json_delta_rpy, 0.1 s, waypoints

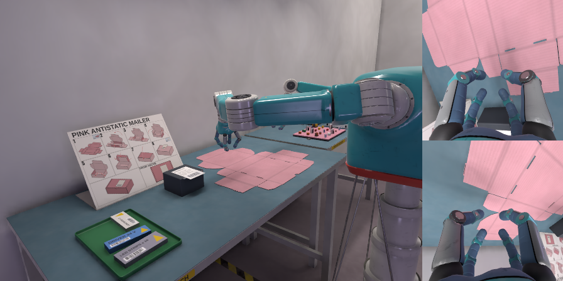R 608 -210 945, 16 29 -94, 33 89 33, 39, tips 0 -28 123, 24 0 124, 0 24 124, -24 0 124. L 603 178 940, 19 -28 -94, -87 -50 -3, 39, tips 0 28 123, 24 0 123, 0 -24 123, -24 0 123. Base. Camera -169 1026 1282, 69 -67 -27, -71 -71 -5

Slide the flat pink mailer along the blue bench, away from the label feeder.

{"right": {"position": {"x": 17.6, "y": 17.0, "z": -25.7}, "rotation": {"roll": 0.4, "pitch": -0.5, "yaw": -0.4}, "grip": 0.17, "thumb": {"thumb_x": 0.0, "thumb_y": 5.6, "thumb_z": -2.0}, "index": {"index_x": -8.1, "index_y": 0.0, "index_z": -3.5}, "middle": {"middle_x": 0.0, "middle_y": -8.1, "middle_z": -3.5}, "ring": {"ring_x": 8.1, "ring_y": 0.0, "ring_z": -3.5}}, "left": {"position": {"x": 15.3, "y": 13.8, "z": -21.2}, "rotation": {"roll": 0.2, "pitch": -0.4, "yaw": -0.9}, "grip": 0.16, "thumb": {"thumb_x": 0.0, "thumb_y": -5.6, "thumb_z": -1.5}, "index": {"index_x": -9.5, "index_y": 0.0, "index_z": -3.2}, "middle": {"middle_x": 0.0, "middle_y": 9.5, "middle_z": -3.2}, "ring": {"ring_x": 9.5, "ring_y": 0.0, "ring_z": -3.2}}, "base": {"forward": 0.3, "left": -0.1, "turn_left": 0.1}}
